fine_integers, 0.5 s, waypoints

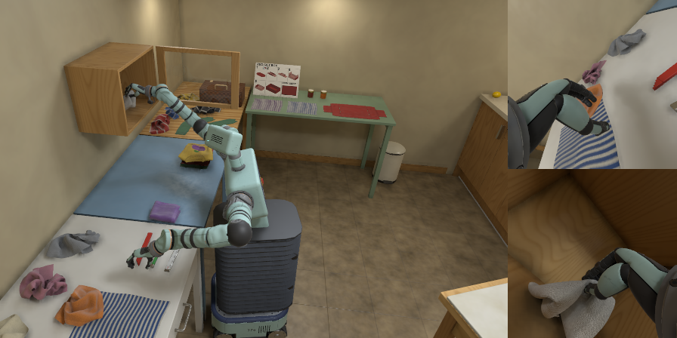R 676 -530 474, 78 -17 -60, 59 -13 80, 1, tips 5 28 103, 18 38 104, 2 45 109. L 495 396 122, 21 -1 -98, -98 5 -21, 42, tips 13 -12 105, 18 -67 105, 4 -67 105. Base. Camera 195 1425 1227, -11 -84 -54, -99 10 5
67620,-52996,47439,18063,14574,7244,119,516,2811,10333,1820,3850,10428,241,4528,10888,49513,39603,12219,-20601,21598,-2243,4204,1287,-1210,10464,1763,-6672,10509,356,-6676,10524,0,0,0

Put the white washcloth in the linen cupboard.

64980,-52533,44677,18284,14707,7097,35,1814,6592,8264,1339,1484,8943,538,2415,9606,49525,39619,12208,-20607,21598,-2242,4223,1281,-1222,10465,1768,-6692,10522,345,-6728,10535,-6,-11,3
